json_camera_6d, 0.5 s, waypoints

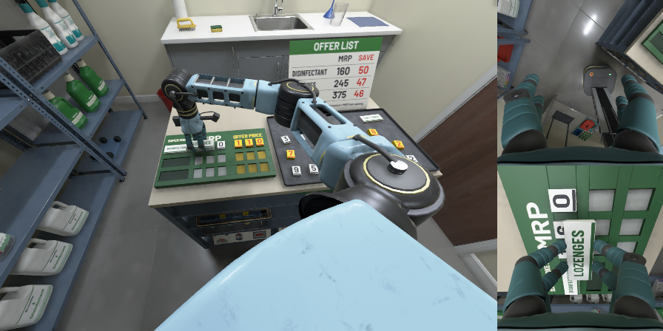R -182 -82 615, 1 58 81, 11 81 -58, 35, tips 19 -26 130, 19 25 131, -19 25 131, -19 -26 131. L -478 86 245, 0 58 81, 77 -52 38, 112, tips 19 66 131, 19 -66 131, -19 -66 131, -19 66 131. Base. Head -40 54. Camera 528, 0 -58 -81
{"right": {"position": [-0.182, -0.082, 0.615], "rotation": [0.994, -0.090, 0.057, 0.106, 0.810, -0.577], "gripper": 0.035, "thumb": [0.019, -0.026, 0.130], "index": [0.019, 0.025, 0.131], "middle": [-0.019, 0.025, 0.131], "ring": [-0.019, -0.026, 0.131]}, "left": {"position": [-0.478, 0.086, 0.245], "rotation": [-0.643, -0.623, 0.446, 0.766, -0.522, 0.375], "gripper": 0.112, "thumb": [0.019, 0.066, 0.131], "index": [0.019, -0.066, 0.131], "middle": [-0.019, -0.066, 0.131], "ring": [-0.019, 0.066, 0.131]}, "base": [0.000, 0.000, 0.000], "head": [-0.698, 0.948]}

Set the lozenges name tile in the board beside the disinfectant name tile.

{"right": {"position": [-0.276, -0.036, 0.603], "rotation": [0.995, -0.081, 0.056, 0.099, 0.811, -0.577], "gripper": 0.020, "thumb": [0.019, -0.017, 0.128], "index": [0.019, 0.011, 0.127], "middle": [-0.019, 0.012, 0.127], "ring": [-0.019, -0.012, 0.127]}, "left": {"position": [-0.479, 0.087, 0.245], "rotation": [-0.643, -0.623, 0.445, 0.766, -0.523, 0.374], "gripper": 0.112, "thumb": [0.019, 0.066, 0.131], "index": [0.019, -0.066, 0.131], "middle": [-0.019, -0.066, 0.131], "ring": [-0.019, 0.066, 0.131]}, "base": [0.000, 0.000, 0.000], "head": [-0.686, 0.948]}
